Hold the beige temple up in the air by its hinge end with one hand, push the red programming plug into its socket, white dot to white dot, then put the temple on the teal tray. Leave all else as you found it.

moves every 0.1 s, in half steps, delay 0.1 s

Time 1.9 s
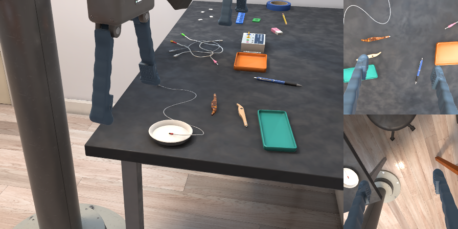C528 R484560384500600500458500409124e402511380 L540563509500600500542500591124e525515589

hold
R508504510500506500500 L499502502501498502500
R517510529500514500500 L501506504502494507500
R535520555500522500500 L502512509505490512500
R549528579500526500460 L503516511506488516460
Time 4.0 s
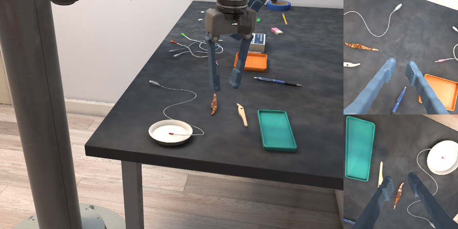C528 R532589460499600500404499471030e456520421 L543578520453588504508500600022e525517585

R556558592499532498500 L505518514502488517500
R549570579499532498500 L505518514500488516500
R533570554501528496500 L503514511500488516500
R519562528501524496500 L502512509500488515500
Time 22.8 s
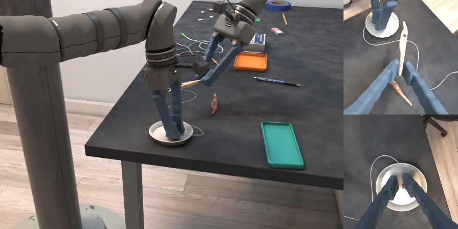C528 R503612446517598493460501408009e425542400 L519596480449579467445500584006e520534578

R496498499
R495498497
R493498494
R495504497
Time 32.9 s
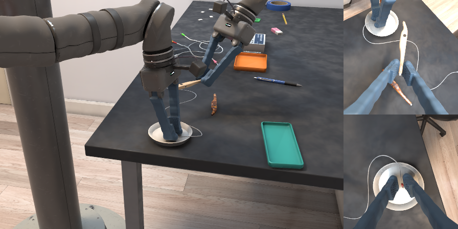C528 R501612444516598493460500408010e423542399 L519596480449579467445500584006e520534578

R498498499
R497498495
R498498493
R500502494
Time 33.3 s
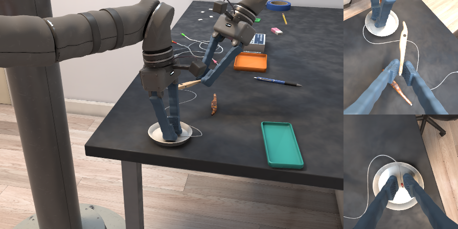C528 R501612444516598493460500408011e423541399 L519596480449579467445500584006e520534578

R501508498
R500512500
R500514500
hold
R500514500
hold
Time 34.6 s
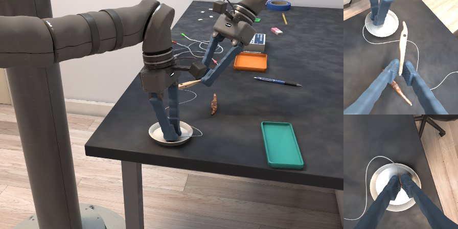C528 R501612443516598493460500408001e423542399 L519596480449579467445500584006e520534578

hold
hold
hold
hold
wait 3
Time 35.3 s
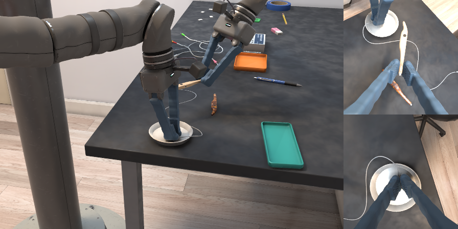C528 R501612443516598493460500408000e423542399 L519596480449579467445500584006e520534578

hold
hold
hold
hold
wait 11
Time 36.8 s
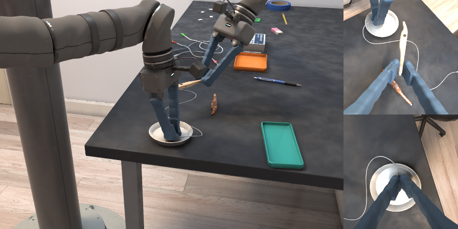C528 R501612443516598493460500408000e423542399 L519596480449579467445500584006e520534578

hold
hold
hold
hold
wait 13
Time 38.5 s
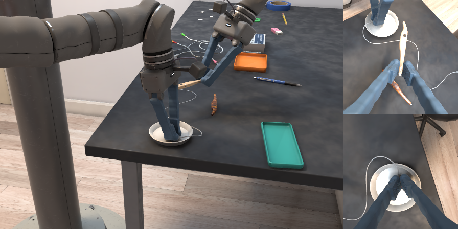C528 R501612443516598493460500408000e423542399 L519596480449579467445500584006e520534578

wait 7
R496508501
R496506501500500500505
R496504501
hold
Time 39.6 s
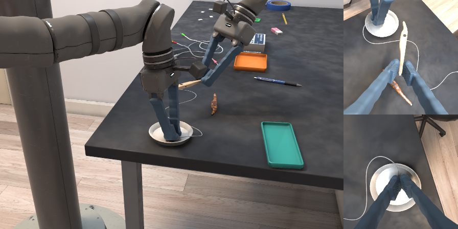C528 R501612443516598493460500408000e423542398 L519596480449579467445500584006e520534578

R498506499
hold
hold
hold
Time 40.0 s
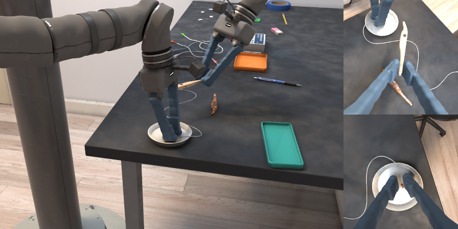C528 R501612443516598493460501408010e423542398 L519596480449579467445500584006e520534578

hold
R498502499
R498498499
R497498497
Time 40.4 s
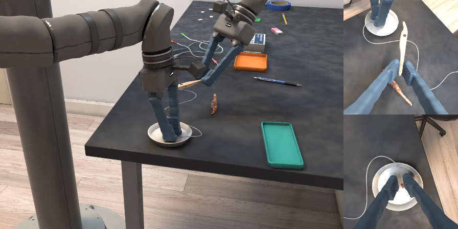C528 R501612443516598493460501408010e423541398 L519596480449579467445500584006e520534578

R497498495
R497502495
R499508498
R498512499
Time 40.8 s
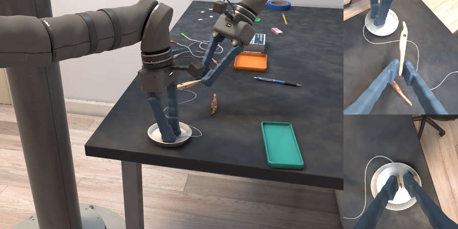C528 R500612442516598493460500408011e422541398 L519596480449579467445500584006e520534578

R500514500
hold
R500514500
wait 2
R500514500500500500495
R500514500500500500495
R500514500500500500495
hold
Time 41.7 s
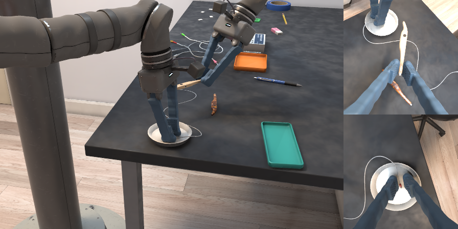C528 R500612442516598493460500408011e422541398 L519596480449579467445500584006e520534578

hold
R498514501500500500495
hold
R498512501
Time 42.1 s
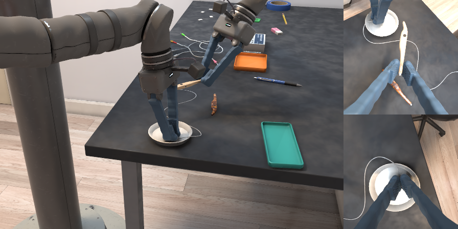C528 R500612442516598493460500408000e422542398 L519596480449579467445500584006e520534578

hold
hold
R498508501
R498506501500500500510
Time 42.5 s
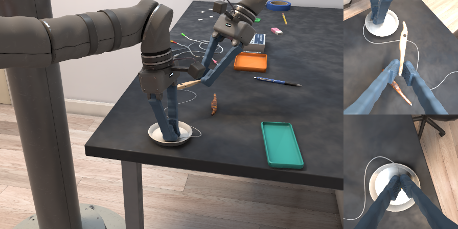C528 R500612442516598493460500408000e422542398 L519596480449579467445500584006e520534578

R498504501500500500505
hold
hold
hold
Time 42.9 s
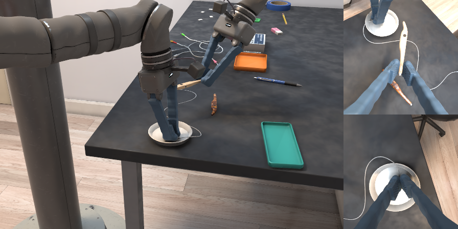C528 R501612442517598493460501408004e422541398 L519596480449579467445500584006e520534578

hold
hold
hold
hold
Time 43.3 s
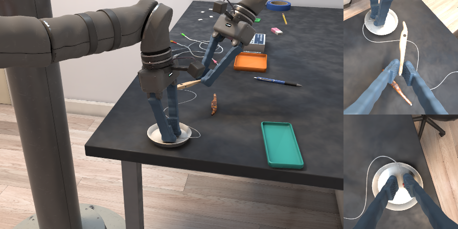C528 R500612442517598493460501408011e422541398 L519596480449579467445500584006e520534578

R498502499
R498498499
R496498493
R497498489
R497502489
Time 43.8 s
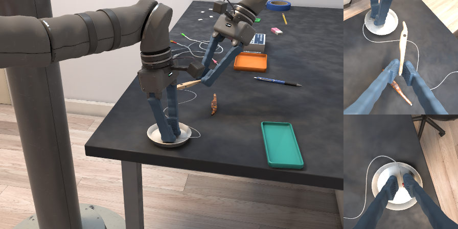C528 R500612442516598493460500408011e422541398 L519596480449579467445500584006e520534578

R499508496
R499512498
R500514500
hold
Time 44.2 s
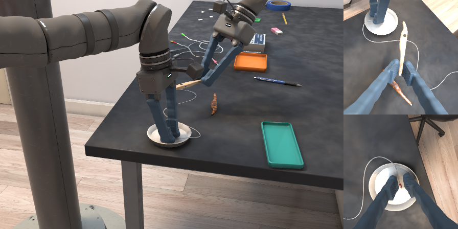C528 R500612441516598493460501408011e421541397 L519596480449579467445500584006e520534578

hold
hold
R500506500
R500500500500498500500
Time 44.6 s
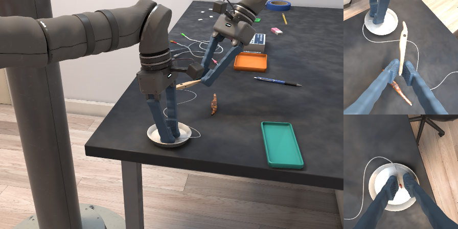C528 R500612441516598493460500408011e421541397 L519596480449579467445500584006e520534578

R502498501500490500500
R503500503500480500500
R503500503500482500500
hold
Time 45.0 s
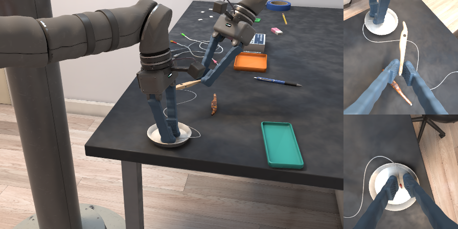C528 R500612441516598494465500406011e421541397 L519596480449579467445500584006e520534578

R500500500
R500500500500500500496
hold
R500500500
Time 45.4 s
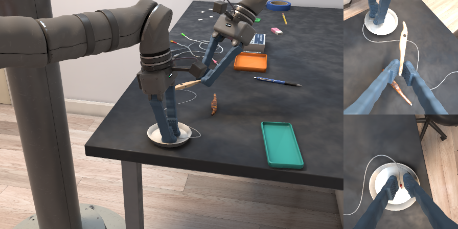C528 R500612441517598495469500405011e421541397 L519596480449579467445500584006e520534578

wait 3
R499500502
R499502502
R501504502
R499506502
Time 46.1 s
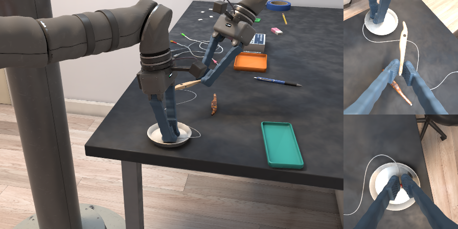C528 R500612441517598495469500405004e421541397 L519596480449579467445500584006e520534578

R499510502
R500512500
hold
R500512500
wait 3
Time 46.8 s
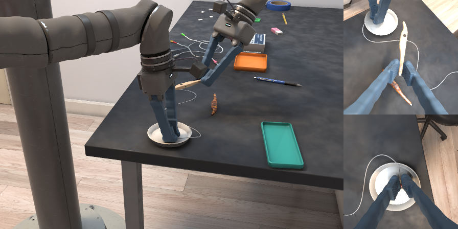C528 R500612441516599495469500405002e421541397 L519596480449579467445500584006e520534578

hold
hold
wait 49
R500500500
hold
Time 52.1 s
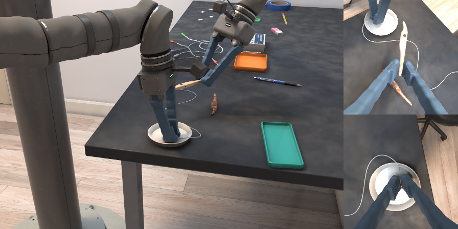C528 R500612441517598495469500405002e421541397 L519596480449579467445500584006e520534578

hold
hold
R500502500500500500505
hold
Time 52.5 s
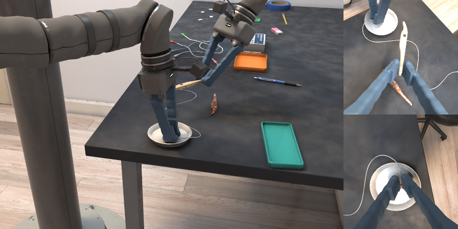C528 R500612441516599495469500405003e421541397 L519596480449579467445500584006e520534578

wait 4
R501502498
hold
hold
R498510499
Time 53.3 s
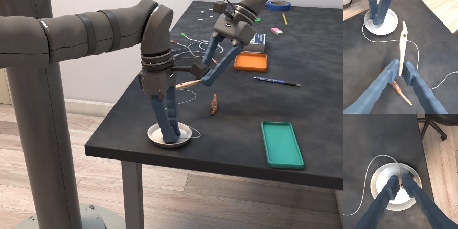C528 R500612442516599495469500405006e421541397 L519596480449579467445500584006e520534578

R498518499
R498522499
R498522499500500500495
hold
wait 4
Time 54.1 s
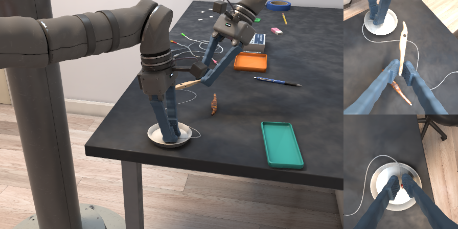C528 R501612442517598495469500405006e421541397 L519595480449579467445500584006e520534578

hold
hold
R496522499
hold
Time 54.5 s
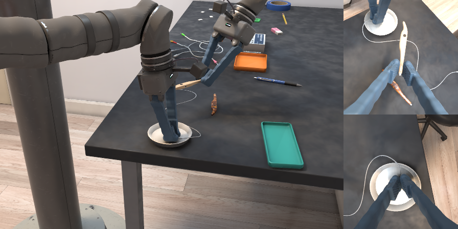C528 R501612441517598495469500405000e421541397 L519596480449579467445500584006e520534578

hold
R496514499
R496506499
hold
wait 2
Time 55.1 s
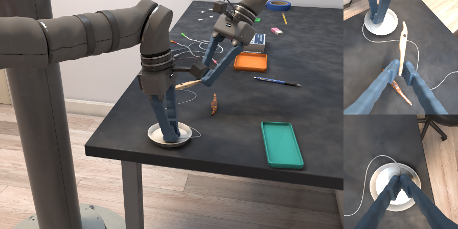C528 R501612441517598495469501405000e421541397 L519596480449579467445500584006e520534578

R500506500
R502504501
R506504500
R511504499
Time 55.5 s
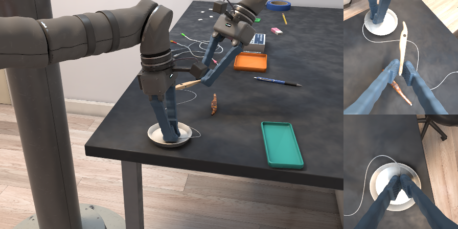C528 R501612441517598495469500405000e421541397 L519596480449579467445500584006e520534578

R511504497
R511504499
R511504499
hold
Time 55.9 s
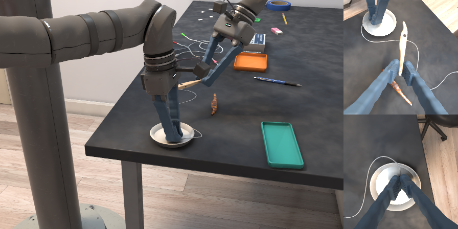C528 R502612441516599495469500405000e422541398 L519596480449579467445500584006e520534578

hold
hold
R502498499
R500494500499500498500
